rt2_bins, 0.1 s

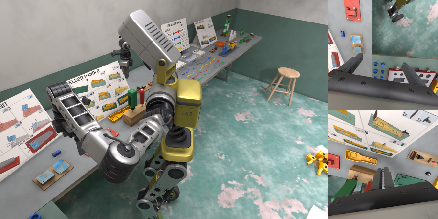R 320 -374 222, 0 -1 -100, -3 -100 1, 7. L 339 330 316, 0 0 -100, -77 64 0, 110. Base. Camera -3 846 883, 4 -80 -59, -99 -9 6

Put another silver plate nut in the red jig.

0 129 147 125 128 127 143 245 128 128 128 128 128 128 0 128 128 128
